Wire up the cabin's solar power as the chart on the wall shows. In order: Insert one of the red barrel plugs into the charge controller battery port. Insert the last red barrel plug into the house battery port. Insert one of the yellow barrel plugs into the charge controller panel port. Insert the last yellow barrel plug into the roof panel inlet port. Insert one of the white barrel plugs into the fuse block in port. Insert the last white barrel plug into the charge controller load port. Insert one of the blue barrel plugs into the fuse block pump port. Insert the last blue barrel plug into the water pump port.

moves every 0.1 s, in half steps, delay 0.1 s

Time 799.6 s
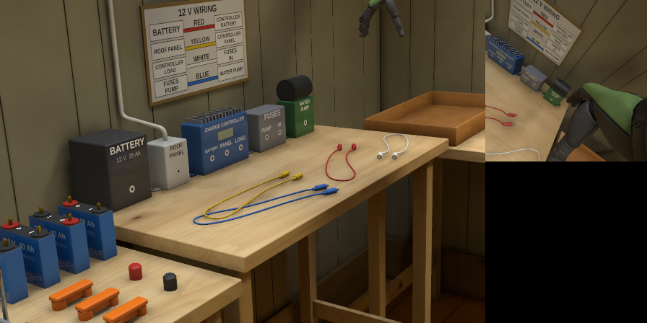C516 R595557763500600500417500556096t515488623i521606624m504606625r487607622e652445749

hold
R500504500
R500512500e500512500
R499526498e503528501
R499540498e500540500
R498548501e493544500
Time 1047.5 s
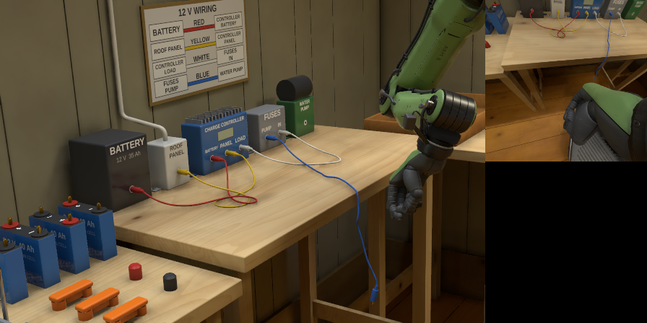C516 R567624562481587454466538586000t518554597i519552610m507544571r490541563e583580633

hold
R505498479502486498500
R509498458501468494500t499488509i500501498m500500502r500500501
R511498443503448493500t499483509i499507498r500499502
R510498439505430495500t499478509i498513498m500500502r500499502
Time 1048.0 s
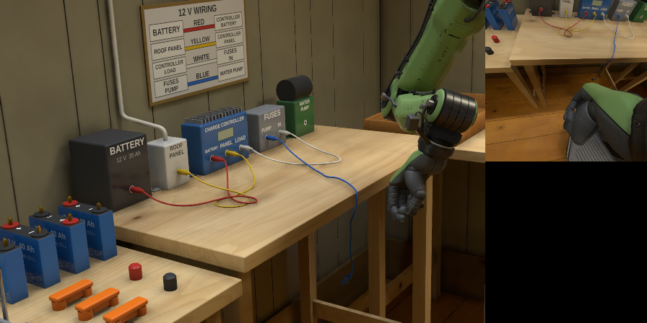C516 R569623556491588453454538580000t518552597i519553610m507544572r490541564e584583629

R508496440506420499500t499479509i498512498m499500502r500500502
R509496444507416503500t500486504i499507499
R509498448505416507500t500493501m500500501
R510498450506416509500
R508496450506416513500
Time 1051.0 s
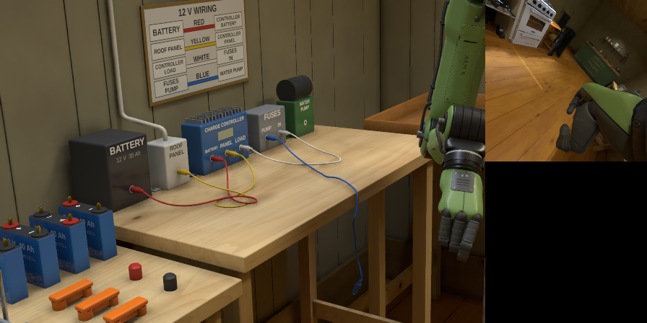C516 R581621518487599496473493404013t517527607i517567608m506543574r490541566e601597617

B438500497
B437500496
B439500496
B445500497
B454500497
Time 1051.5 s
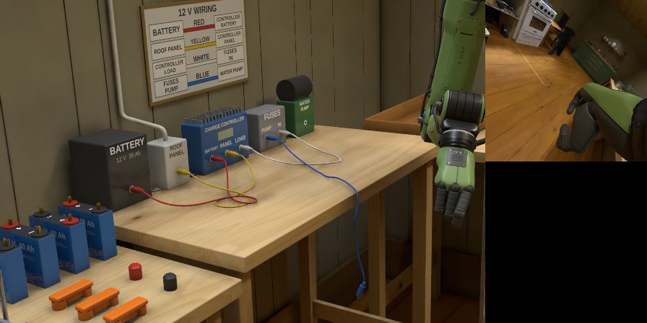C516 R588621552486599496472492404013t517527607i517567608m506543574r490541566e609597649

B465500498
B477500499
B490500499
B499500495
B502500486
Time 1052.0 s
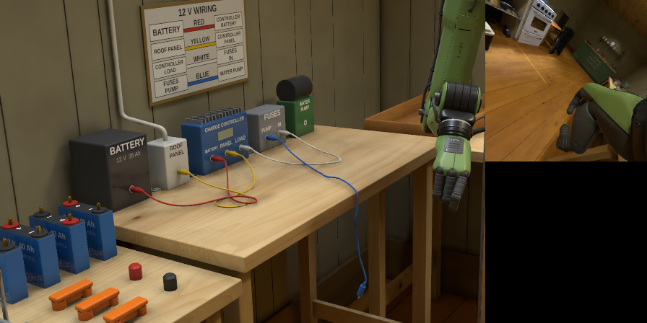C516 R591621566486599496471492405013t517527607i517567608m506543574r490541566e612597660

B501500475
R501498504 B500500465
R501498506 B499500455
B499500446
B500500439
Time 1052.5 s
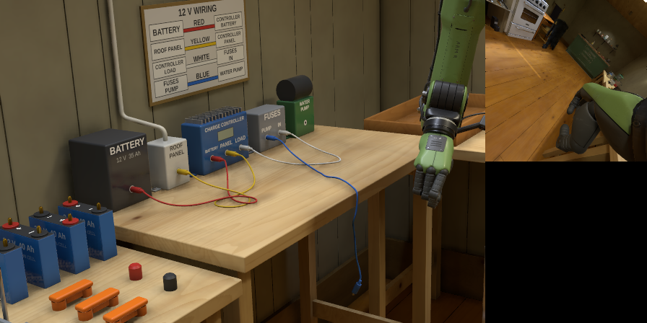C516 R581621575486599498460493409013t517527607i517567608m506543574r490541566e614597668

B500500433
R498500501 B500500427
B500500423
B500500420
B500500419
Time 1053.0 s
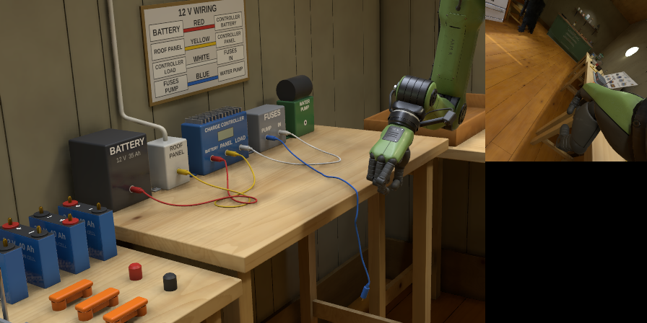C516 R564621602486599502437492423013t517527607i517567608m506543574r490541566e620597683

B500500419
B500500421
B500500424
B500500428
B500500434
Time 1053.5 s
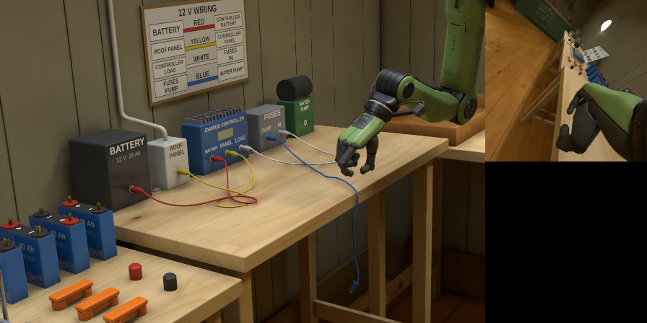C516 R554621635487599506417492444013t517527607i517567608m506543574r490541566e632597696

B500500440
B500500448
B500500457
R501500498 B500500467
B500500477
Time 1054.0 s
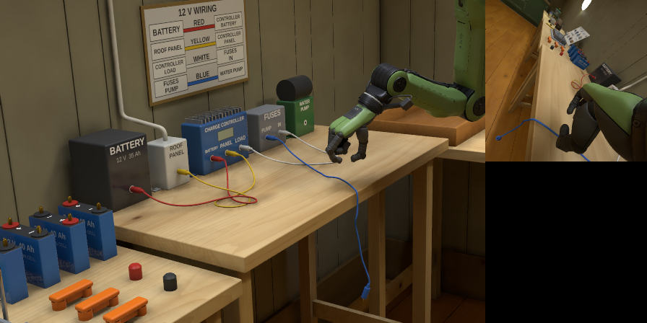C516 R554621658488599508408492462013t517527607i517567608m506543574r490541566e641597702

B500500487
R499500497
hold
hold
hold
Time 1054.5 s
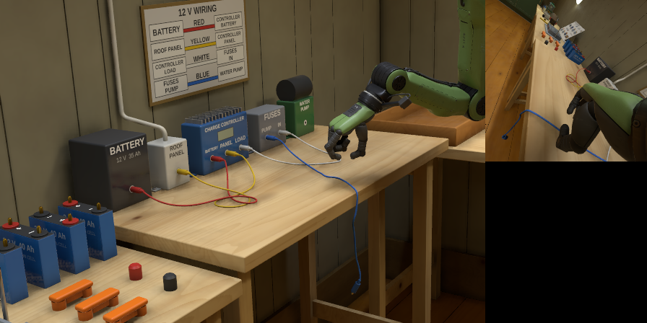C516 R554621661489599508407493465013t517527607i517567608m506543574r490541566e642597702

hold
hold
E505500
E525498
E557496
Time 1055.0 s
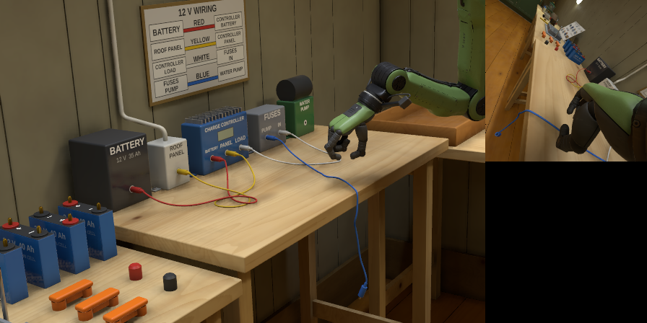C516 R554621661489599508407493465013t517527607i517567608m506543574r490541566e642597702

E591494
E615493
E625493
E617493
E593494
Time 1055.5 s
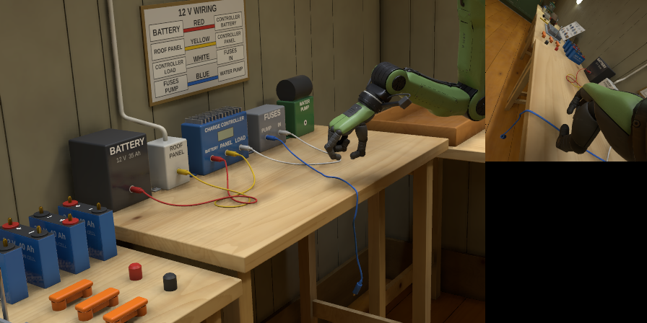C516 R554621661489599508407493465013t517527607i517567608m506543574r490541566e642597702

E558496
hold
hold
hold
hold
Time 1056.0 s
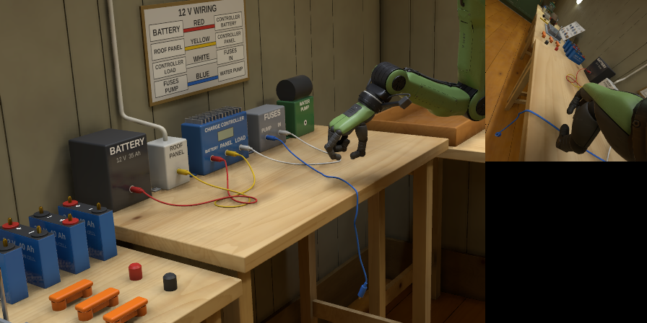C516 R554621661489599508407493465013t517527607i517567608m506543574r490541566e642597702

hold
hold
hold
hold
hold
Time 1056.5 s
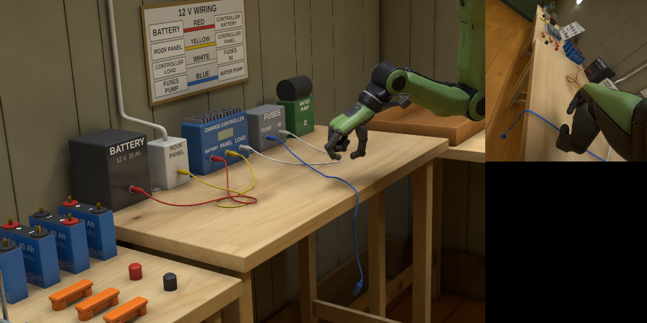C516 R554621661489599508407493465013t517527607i517567608m506543574r490541566e642597702

hold
hold
hold
hold
hold
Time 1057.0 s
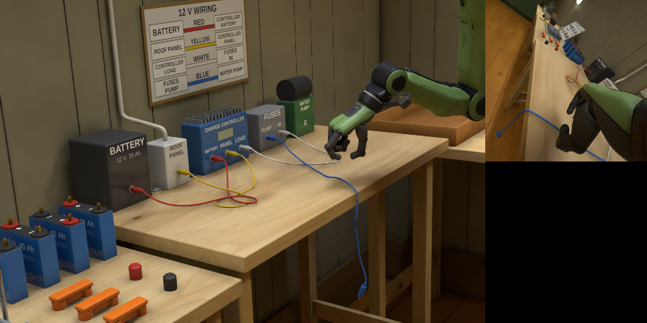C516 R554621661489599508407493465013t517527607i517567608m506543574r490541566e642597702

hold
hold
hold
hold
hold
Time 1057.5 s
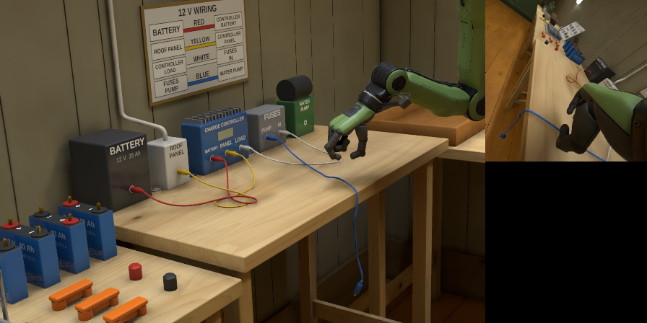C516 R554621661489599508407493465013t517527607i517567608m506543574r490541566e642597702

hold
hold
hold
hold
hold
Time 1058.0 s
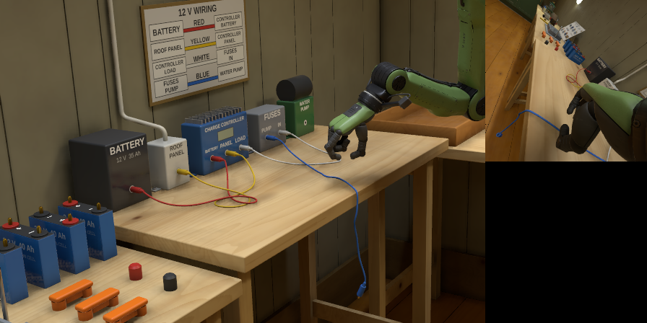C516 R554621661489599508407493465013t517527607i517567608m506543574r490541566e642597702

hold
hold
hold
hold
hold
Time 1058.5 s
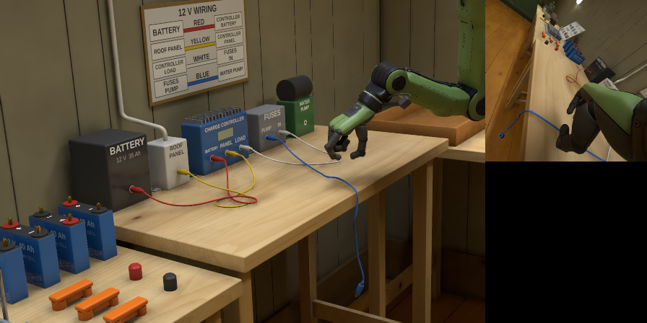C516 R554621661489599508407493465013t517527607i517567608m506543574r490541566e642597702

hold
hold
R498522492497500499500
R496546487495500497500
R496560487495502497500
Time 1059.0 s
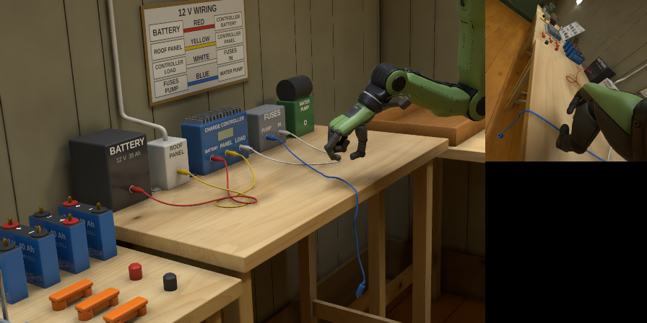C516 R554624660490599507407493465013t517527607i517567608m506543574r490541566e643597700

R494558489495502497500
R498548494496502499500
R499532498
R500516500
hold
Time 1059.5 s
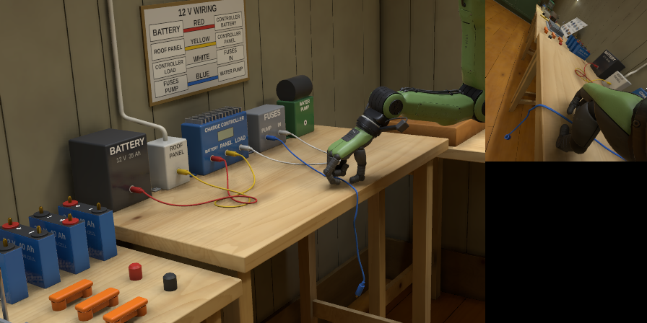C516 R553636658491599504406493466013t517527607i517567608m506543574r490541566e645597699

hold
Rt500504500i500496500
Rt500505500i500495500
hold
Ri501495500
Rt500502500i501495500
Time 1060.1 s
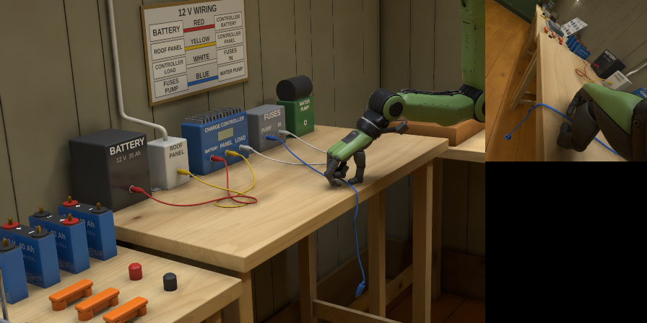C516 R553637658491599504406493466006t517532607i518562608m506543574r490541566e645597699

Rt500502500i501495500
Rt500503500i500495500
Rt500503500i500495500
Rt500503500i500495500
Rt500503500i501495500
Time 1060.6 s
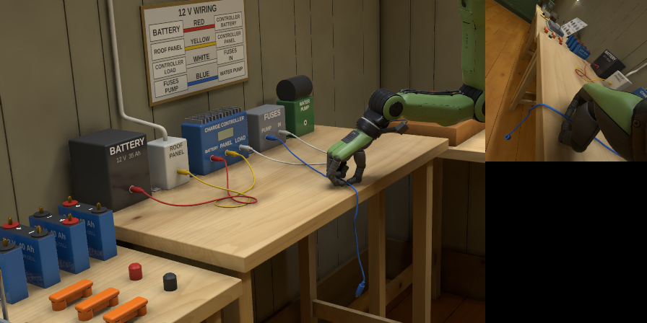C516 R553637658491599504406493466000t517535607i519554608m506543574r490541566e645597699

Rt500503500i501495499
Rt500505499i501495498
hold
Rt501511494i502490493m500500499r500500499
Rt503520486i504481485m500500497r500500497
Rt504527479i506476477
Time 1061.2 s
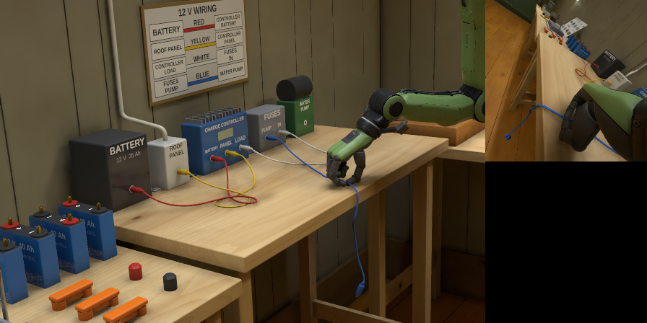C516 R553637658491599504406493466000t518538607i519551608m507543573r490541566e645597699

Ri506476479m500500497r500500497
Rt503523483i505479482m500500497r500500497
Rt503523483m500500497r500500497
Rm500500497r500500497
Rm500500497r500501497
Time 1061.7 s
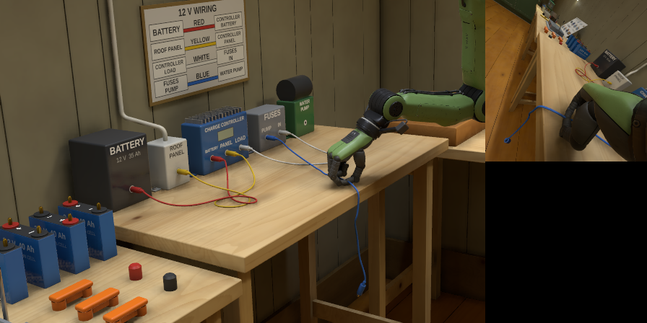C516 R553637658491599504406493466000t519541605i520549606m507544568r490541560e645597699

Rm500500497
Rm500500497r500501498
Rr500501498
Rm500501498
Rr500501499
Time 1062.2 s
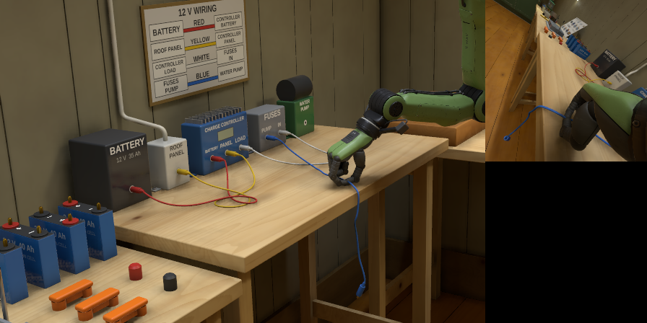C516 R553637658491599504406493466000t519541605i520549606m507544564r490542557e645597699

hold
hold
hold
hold
hold
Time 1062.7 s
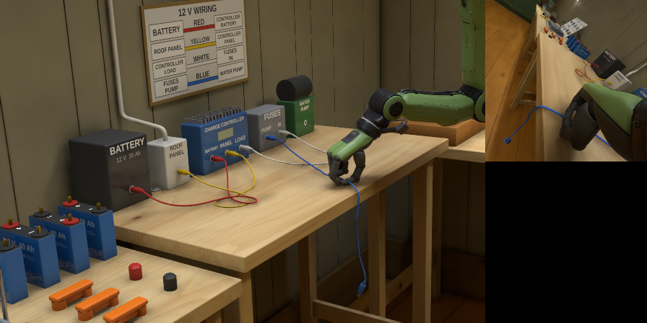C516 R553637658491599504406493466000t519541605i520549606m507545563r490543556e645597699

hold
hold
hold
hold
hold
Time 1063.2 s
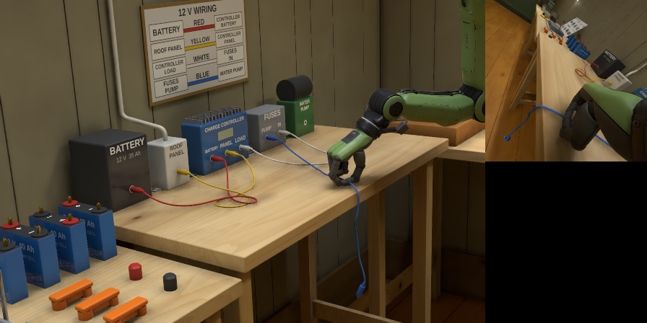C516 R553637658491599504406493466000t519541605i520549606m507545563r490543556e645597699

hold
hold
hold
hold
hold
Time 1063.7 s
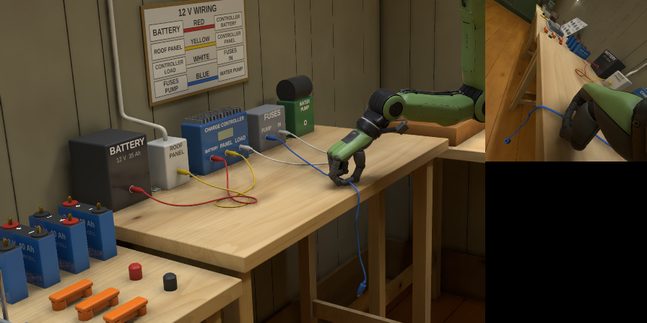C516 R553637658491599504406493466000t519541605i520549606m507545563r490543556e645597699

hold
hold
hold
hold
hold
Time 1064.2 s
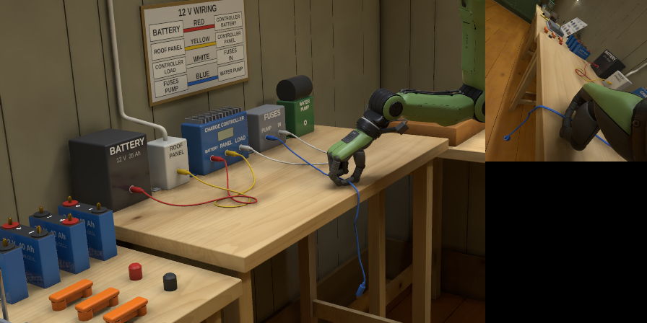C516 R553637658491599504406493466000t519541605i520549606m507545563r490543556e645597699

hold
hold
hold
hold
hold
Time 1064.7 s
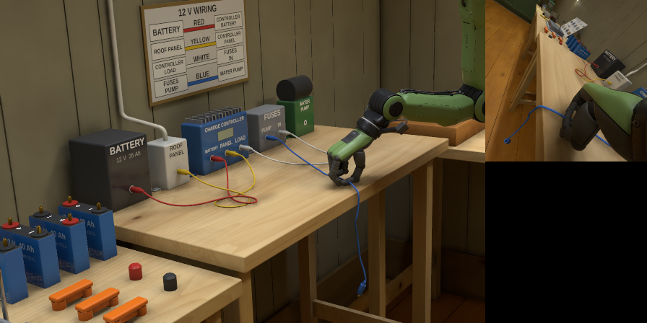C516 R553637658491599504406493466000t519541605i520549606m507545563r490543556e645597699

hold
hold
hold
hold
hold
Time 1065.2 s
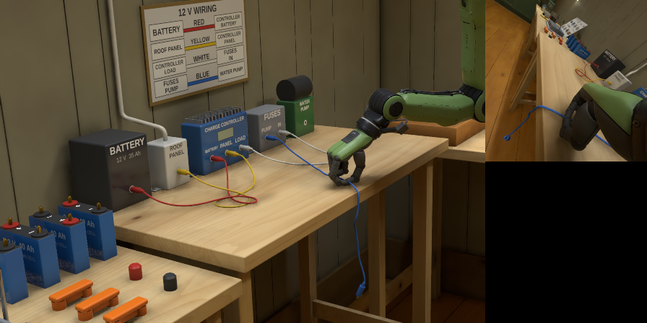C516 R553637658491599504406493466000t519541605i520549606m507545563r490543556e645597699

hold
hold
hold
hold
R500496500
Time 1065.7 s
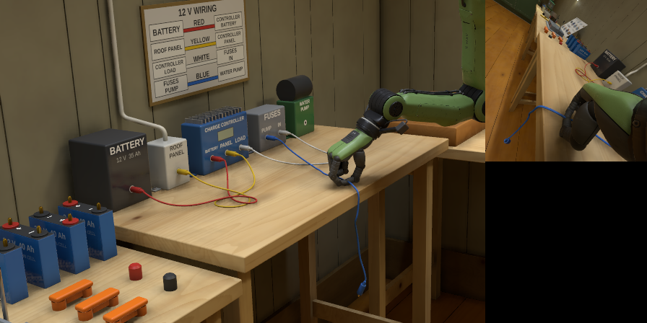C516 R553637658491599504406493466000t519541605i520549606m507545563r490543556e645597699

R497482509503502501500
R492466520504504501500
R489450531506506500500
R488440540508508499500
R486436549510512499500
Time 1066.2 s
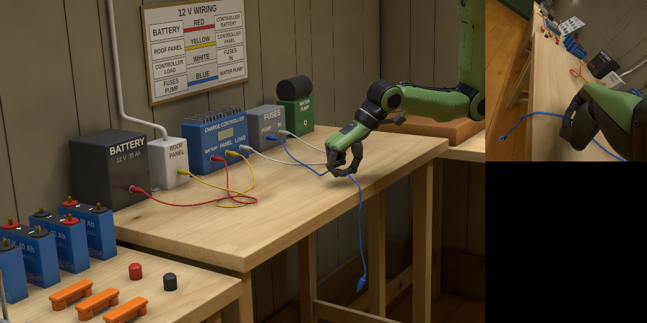C516 R551628663491599508405493469000t519541605i520549606m507545563r490543556e640596705

R486434555512516498500
R486434559513518500500
R486436561513520500500
R486436561513522500500
R486436561513524502500
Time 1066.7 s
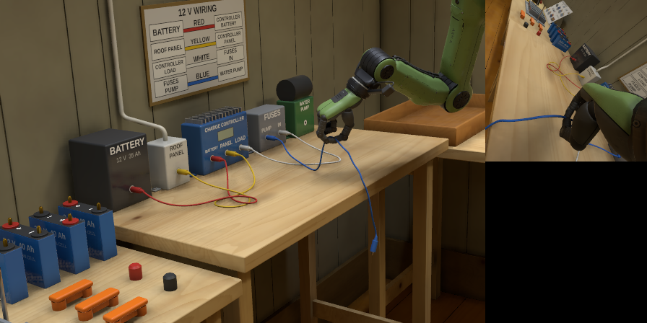C516 R548611679493598519401496484000t519541605i520549606m507545563r490543556e627591718

R487438563512526505500
R488438565513528506500
R488438565511526509500
R488438565512526511500
R489436564513526513500
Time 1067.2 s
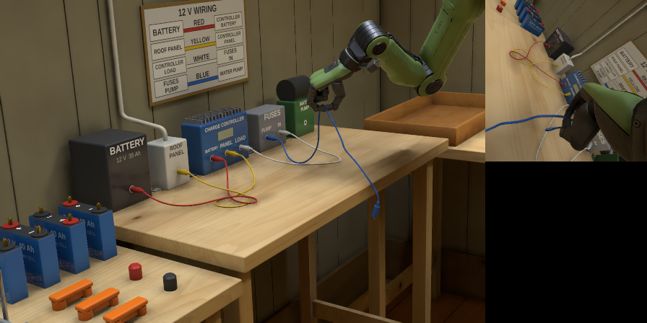C516 R544594696493595531401491508000t519541605i520549606m507545563r490543556e615580732

R489438563513524515500
R490446554514518512500
R493458542513512508500
R495476525508508504500
hold
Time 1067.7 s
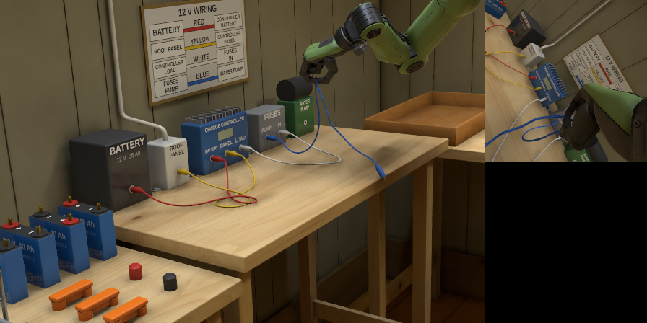C516 R542580710490590543405479523000t519541605i520549606m507545563r490543556e608568742

hold
hold
hold
hold
hold
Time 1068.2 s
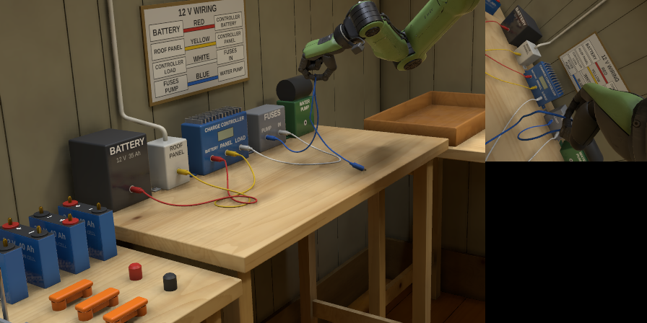C516 R542580711491590543405479524000t519541605i520549606m507545563r490543556e608568742

hold
hold
hold
R520502517505504503500
R541504535509508503500
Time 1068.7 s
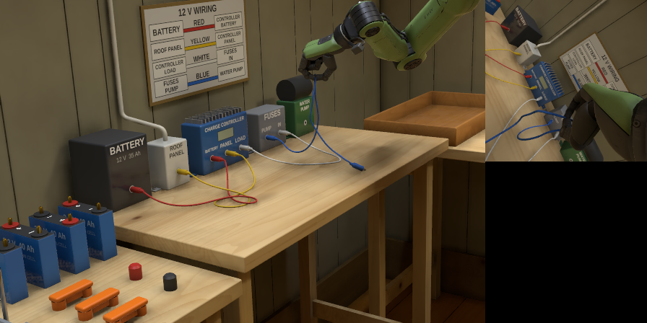C516 R542580711490590543405478524000t519541605i520549606m507545563r490543556e609566744

R557506551515510501500
R562510560519512500500
R559514565526510496500
R555518564530504490500
R551522561536496482500
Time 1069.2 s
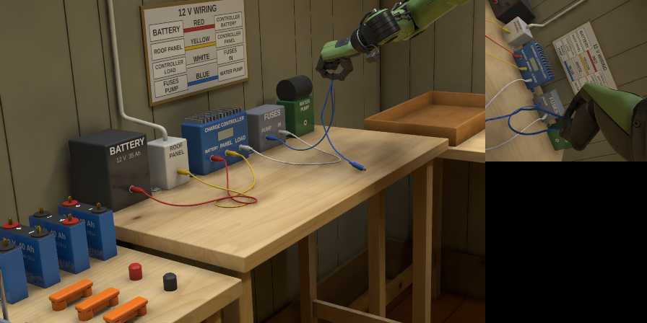C516 R557582727495580560407474527000t519541605i520549606m507545563r490543556e612539760

R551524555540488474500
R548520543539482466500
R542516531537480459500
R537512524536478455500
R532508521534478455500
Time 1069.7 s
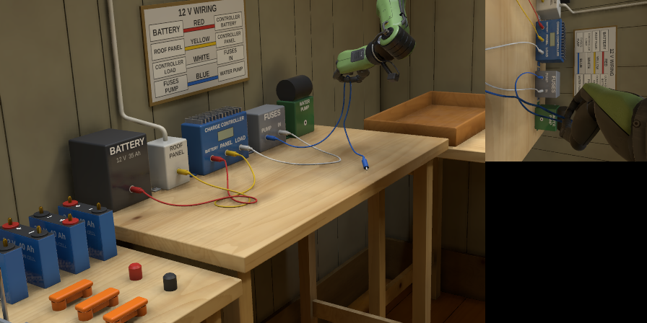C516 R570587740503555584400495506000t519541605i520549606m507545563r490543556e604522761

R526504517534478455500
R522502516532478456500
R519498515532478456500
R517496513532478456500
R514496512532478456500i505478481
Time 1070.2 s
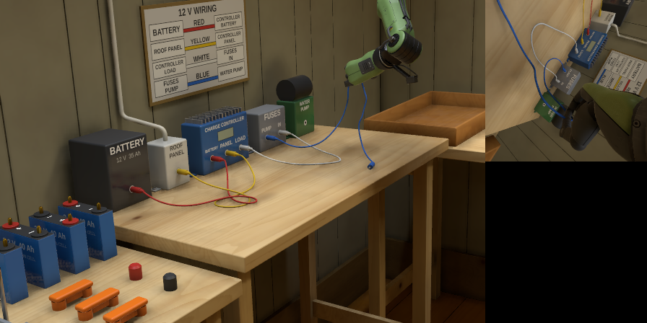C516 R576586745500525597407537490000t519541605i520549606m507545563r490543556e603521760

R513496513532476456500
R509494510532476456500
R509494508532476456500
R509496508532476456500
R506496506532474456500
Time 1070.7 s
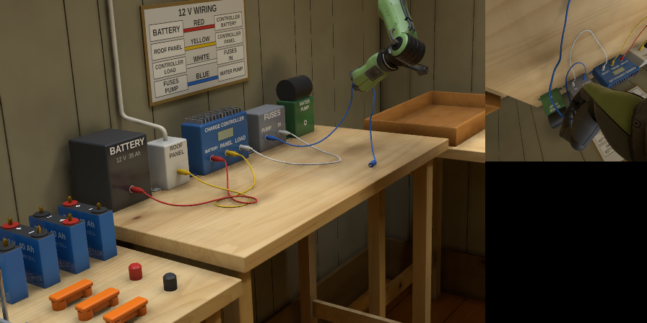C516 R578584748482499598433573489000t519541605i520549606m507545563r490543556e602520760

R506498504529476455500
R506498504529476455500
R506498504529476455500
R505500503529476455500
R505500503529476455500
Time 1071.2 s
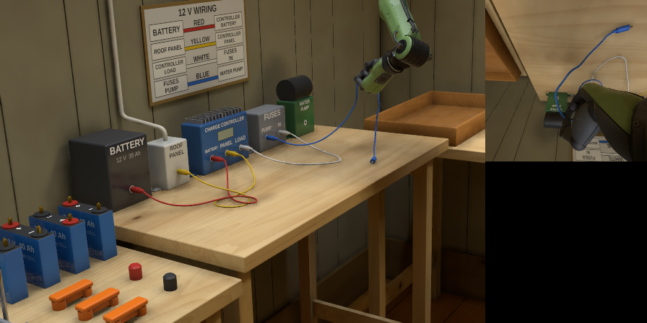C516 R578583749456485589471596502000t519541605i520549606m507545563r490543556e603521760

R508500504529478453500
R509502503529478453500
R512504505529480453500
R520506508528482451500
R530512513525490454500
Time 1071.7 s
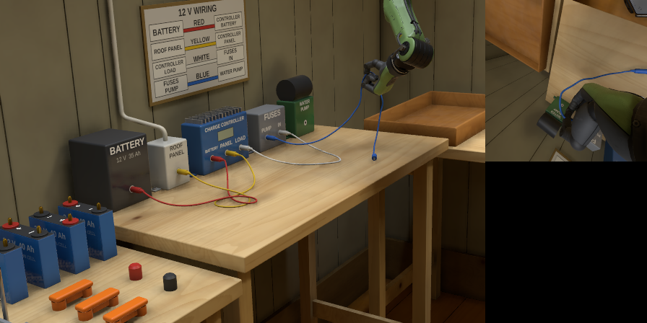C516 R580584750433488574511596526000t519541605i520549606m507545563r490543556e609524762

R542520526513508475500
R551526534500524500500
R541520529489532525500
R523512518484532541500
R509508510482530548500
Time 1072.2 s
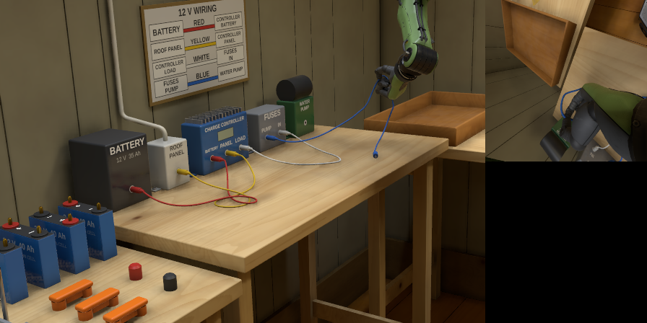C516 R591589757444489582519595526000t519541605i520549606m507545563r490543556e620528765

R506506504483528550500
R505504503481526550500
R503504503481526550500
R503504503483526550500
R501504502483526550500
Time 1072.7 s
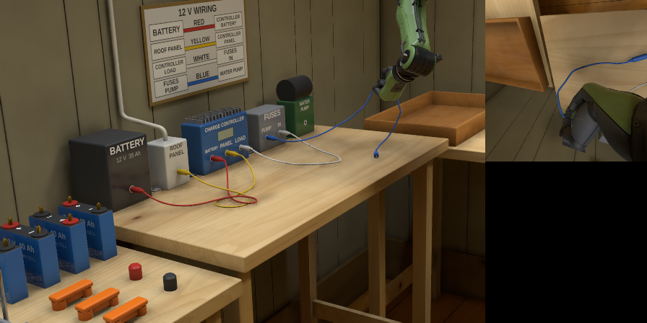C516 R593590759474485595478597509000t519541605i520549606m507545563r490543556e618528764

R503506501483526550500
R503508501483526550500
R501508502481526552500
R501508502481526552500
R500510500483526550500
